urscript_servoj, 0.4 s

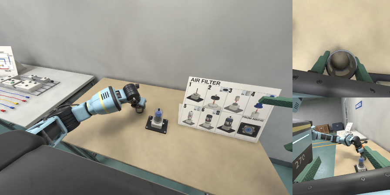R joints 34 43 17 125 -51 79 -40, 342 -231 1226, 6 100 -7, 99 -5 9, 110. L joints 71 34 -62 94 -136 80 44, 583 190 903, 43 -4 -90, -11 -99 -1, 58. Torso joints 481. Base. Head 15 42. Camera 141 22 1409, 71 20 -67, 26 -96 0
servoj([0.6005, 0.7469, 0.2892, 2.1801, -0.8943, 1.3732, -0.6907]) # right
rq_move(0) # right
servoj([1.2348, 0.5981, -1.0767, 1.6363, -2.3763, 1.3878, 0.7691]) # left
rq_move(120) # left
set_torso([0.481])
set_base([0.000, 0.000, 0.0000])
set_head([0.2673, 0.7363])

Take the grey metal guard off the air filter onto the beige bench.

servoj([1.2315, 0.5984, -1.0758, 1.6341, -2.3716, 1.3849, 0.7677]) # left
rq_move(78) # left
set_head([0.2648, 0.7359])
